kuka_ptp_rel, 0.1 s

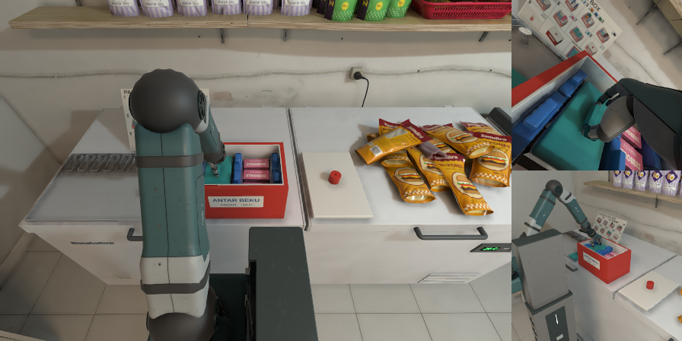R joints 89 31 118 -6 2, 88 -535 176, 2 0 -100, 0 -100 0, 28, tips 15 18 124, 16 77 125, 6 45 63. Torso joints 755. Base. Head -90 48. Camera -60 94 865, 0 -67 -74, -100 0 0

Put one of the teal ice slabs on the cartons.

GRIP(31.0)
SET_thumb({thumb_x 0.1, thumb_y -2.2, thumb_z 0.0})
SET_index({index_x 0.2, index_y 2.3, index_z 0.0})
